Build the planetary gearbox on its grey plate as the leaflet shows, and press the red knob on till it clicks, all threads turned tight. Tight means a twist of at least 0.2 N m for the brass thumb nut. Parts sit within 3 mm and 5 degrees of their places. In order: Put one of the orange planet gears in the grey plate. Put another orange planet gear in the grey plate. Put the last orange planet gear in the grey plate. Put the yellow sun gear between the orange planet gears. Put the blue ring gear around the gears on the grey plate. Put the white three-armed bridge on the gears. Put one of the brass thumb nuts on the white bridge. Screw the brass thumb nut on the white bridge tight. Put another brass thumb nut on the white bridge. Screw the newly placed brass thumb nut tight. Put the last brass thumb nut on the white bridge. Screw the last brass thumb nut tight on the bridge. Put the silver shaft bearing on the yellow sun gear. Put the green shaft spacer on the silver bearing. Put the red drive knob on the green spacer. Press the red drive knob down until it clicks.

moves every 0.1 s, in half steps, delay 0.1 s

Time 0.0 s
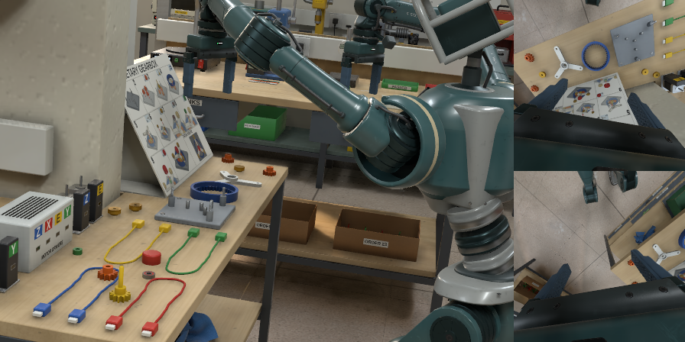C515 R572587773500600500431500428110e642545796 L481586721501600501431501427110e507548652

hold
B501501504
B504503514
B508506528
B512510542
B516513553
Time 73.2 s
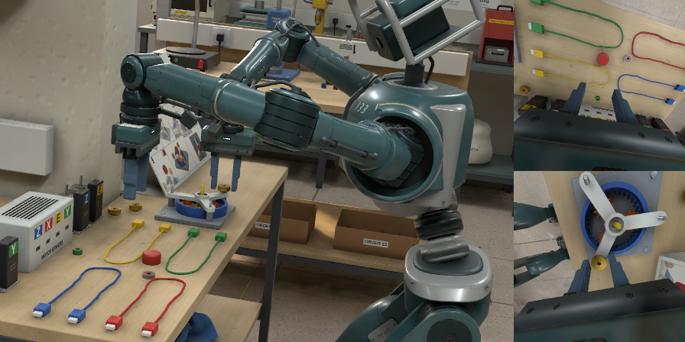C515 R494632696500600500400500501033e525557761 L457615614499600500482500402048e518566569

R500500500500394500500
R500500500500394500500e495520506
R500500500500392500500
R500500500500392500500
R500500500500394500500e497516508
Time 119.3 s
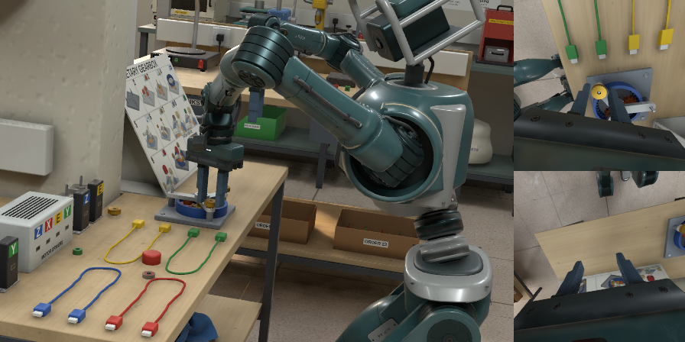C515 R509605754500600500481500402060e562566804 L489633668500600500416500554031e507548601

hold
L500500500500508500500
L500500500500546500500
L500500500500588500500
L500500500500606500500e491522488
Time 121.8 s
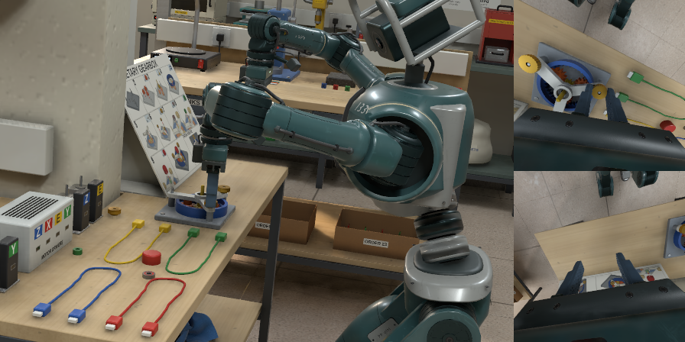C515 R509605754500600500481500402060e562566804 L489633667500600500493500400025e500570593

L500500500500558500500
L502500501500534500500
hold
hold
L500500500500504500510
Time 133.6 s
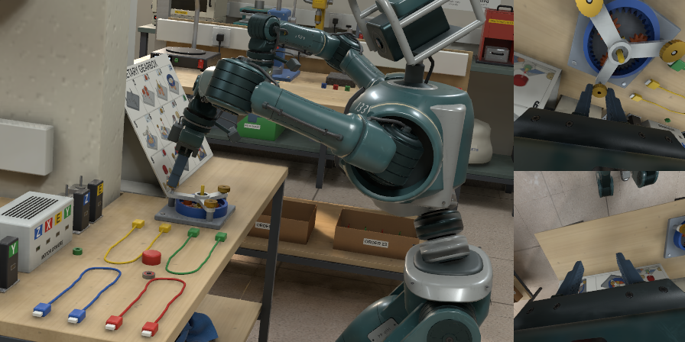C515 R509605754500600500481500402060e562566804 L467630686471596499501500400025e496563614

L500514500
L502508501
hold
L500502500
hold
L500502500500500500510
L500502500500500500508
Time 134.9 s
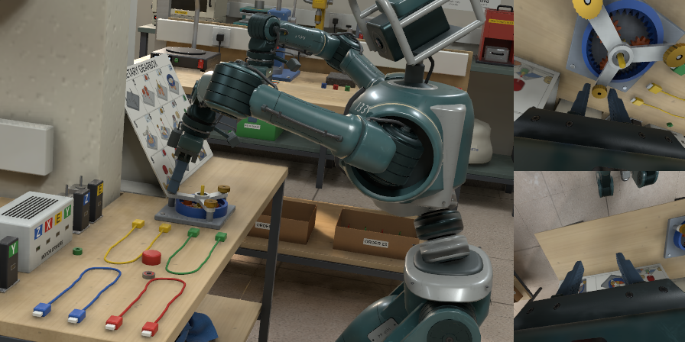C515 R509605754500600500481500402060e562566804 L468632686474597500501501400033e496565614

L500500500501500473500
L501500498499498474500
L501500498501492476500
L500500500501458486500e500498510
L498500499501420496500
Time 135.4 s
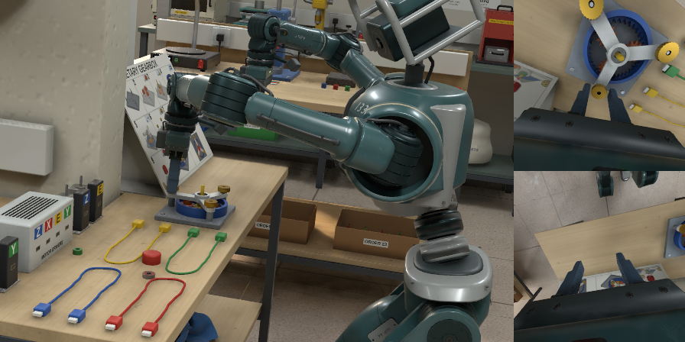C515 R509605754500600500481500402060e562566804 L468633686499600500508500400033e494569616

L500500500500402500500
L500502500502396501500
L499500502502396501500
L500498500500396500500e506480505
L500500500500398500500
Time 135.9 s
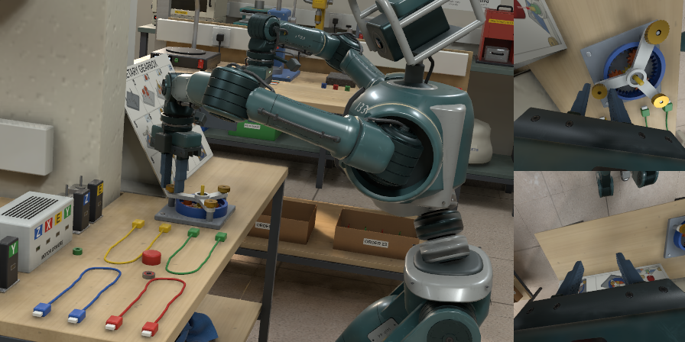C515 R509605754500600500481500402060e562566804 L468633686500600500578500438033e495567617

L500500500502398501500
L500500500502398501500
L500500500500396500500
L500500500500398500500e507478510
L500500500500398500500
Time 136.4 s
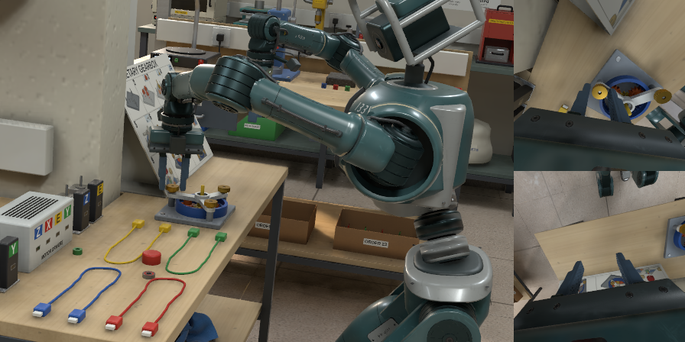C515 R509605754500600500481500402060e562566804 L468633686500600500596500529033e496562618

L500498500500398500500
L500500500500398500500
L500500500499396502500
L500500500499398502500e511476511
L500500500502398501500
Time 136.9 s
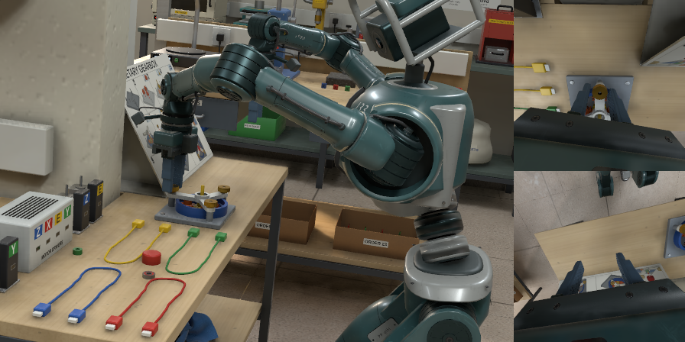C515 R509605754500600500481500402060e562566804 L468633686500600500531500595033e498557621

L500500500502398501500
L501500498500398500500
L500500500500398500500e507488508
L500500500500396500500
L500500500500404500500e500500500
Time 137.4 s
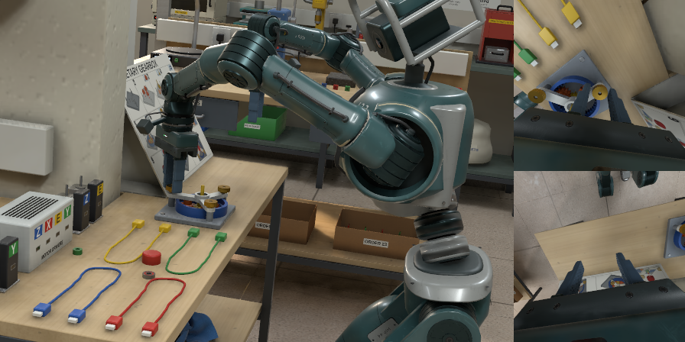C515 R509605754500600500481500402060e562566804 L468633686500600500433500575033e501551624

L500500500500440500500
hold
L500500500500496500500
L500500500500500500467
hold
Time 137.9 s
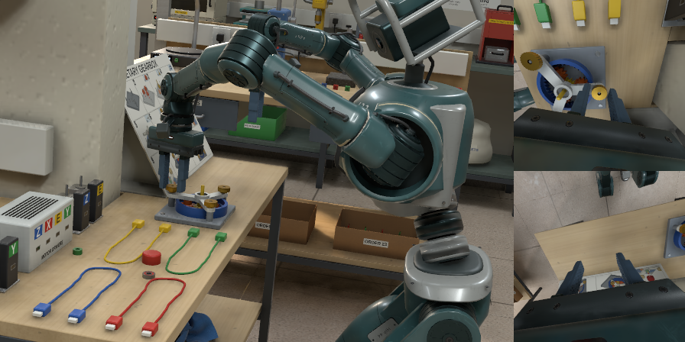C515 R509605754500600500481500402060e562566804 L468633686500600500411500546033e501552624

hold
L500500500
hold
hold
L500500500500544500500
L500500500500588500500
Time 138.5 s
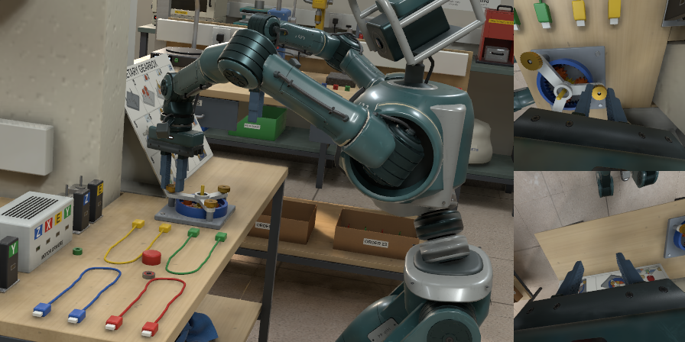C515 R509605754500600500481500402060e562566804 L468633686500600500411500546025e501552624

L500500500500604500500
L500500500500604500500
L500500500500604500500
L501500498498606499500
L501500498498606499500
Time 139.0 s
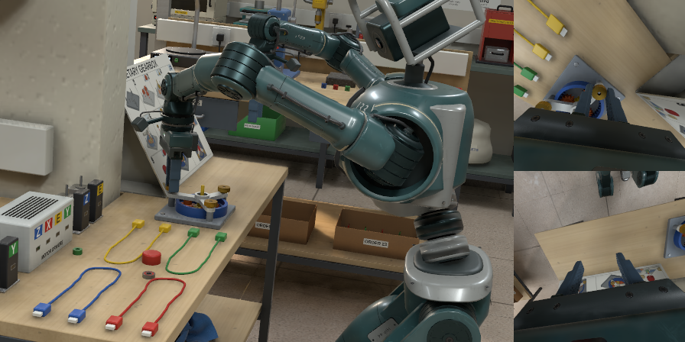C515 R509605754500600500481500402060e562566804 L467633687500600500491500600025e497559620

L501500498498604499500
L501500498498606499500
L501502498498606499500
L500502497498604499500
L500502497497606500500e497512498
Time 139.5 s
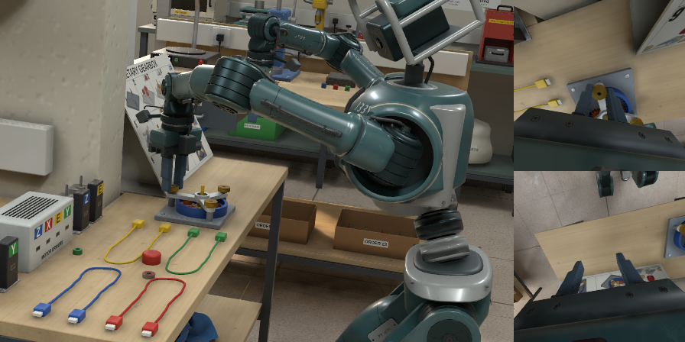C515 R509605754500600500481500402060e562566804 L468633687500600501571500570025e496564618

L500502497497604500500
L500502497497606500500
L500502497497604500500
L500502497497604500500
L498502496498606499500
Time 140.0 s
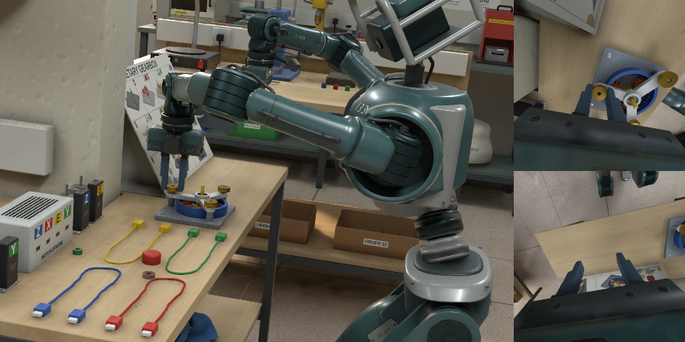C515 R509605754500600500481500402060e562566804 L468633687500600500598500480025e495568617

L498502496498604499500e497508500
L497502498497604500500
L497502498497604500500
L497502498498604499500
L497502498498606499500
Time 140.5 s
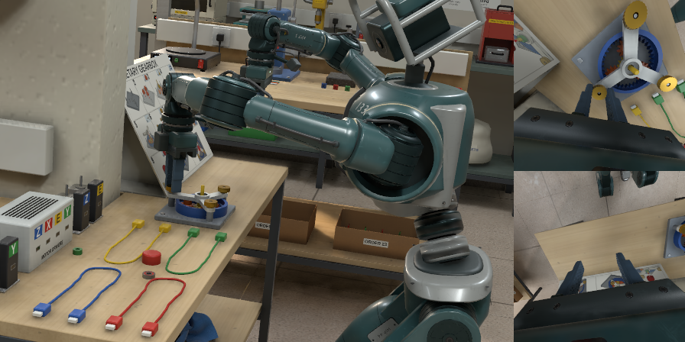C515 R509605754500600500481500402060e562566804 L468633687500600500537500407025e494571616

L497502498499606502500
L496502499499604502500e499504502
L497502500497604500500
L497502500499598502510
L497502500499564502508
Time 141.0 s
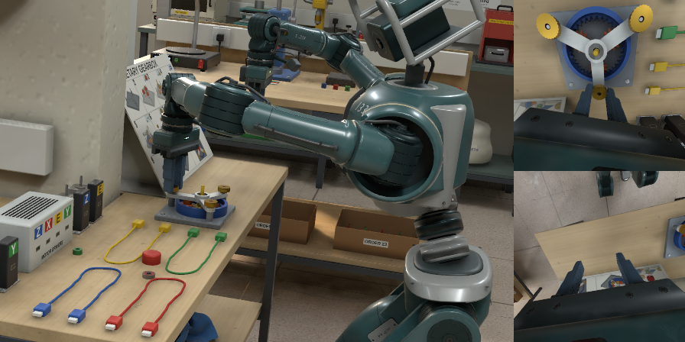C515 R509605754500600500481500402060e562566804 L468633686500600500437501423025e493575615

hold
hold
hold
hold
L500500500500456500500
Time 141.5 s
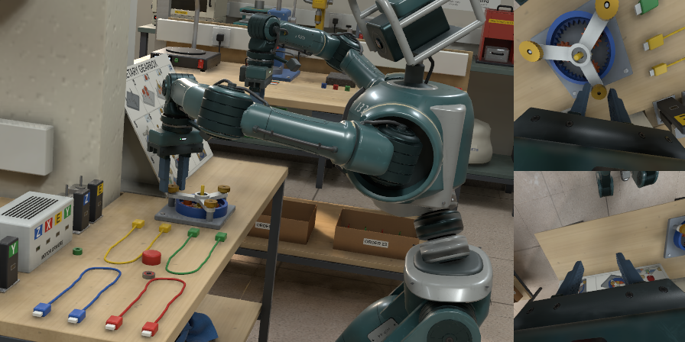C515 R509605754500600500481500402060e562566804 L468633686500600500423500436033e493575615

L500500500500414500500
L500500500500398500500e503484502
L500500500502394501500
L500498500502396501500
L500500500501396498500
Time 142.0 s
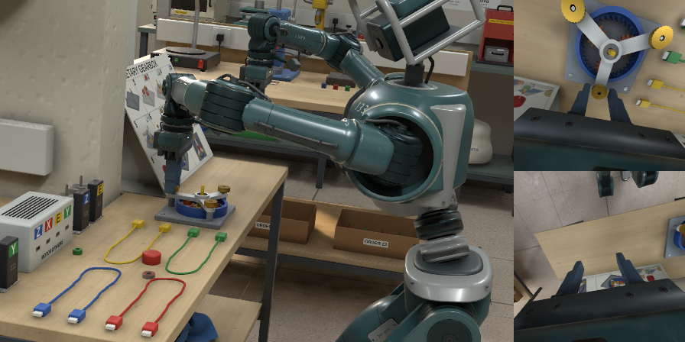C515 R509605754500600500481500402060e562566804 L468633686499600500493500400033e494572616

L500498500500396500500
L500498500502394501500
L500500500502394501500e504484501
L500500500500394500500
L500500500500394500500
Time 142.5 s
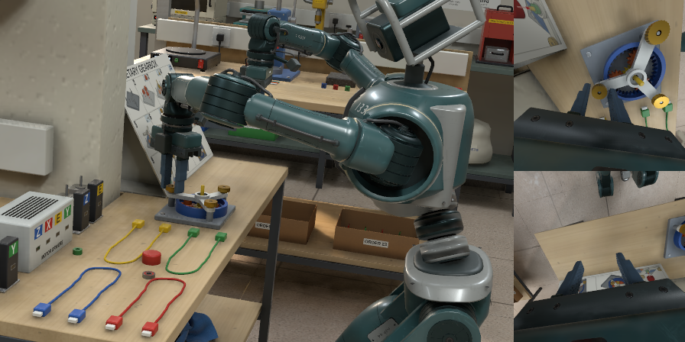C515 R509605754500600500481500402060e562566804 L468633686500600500579500439033e494570616

L500500500502394501500
L500500500502394501500
L500498500500396500500e505480506
L500500500500394500500
L500500500502394501500
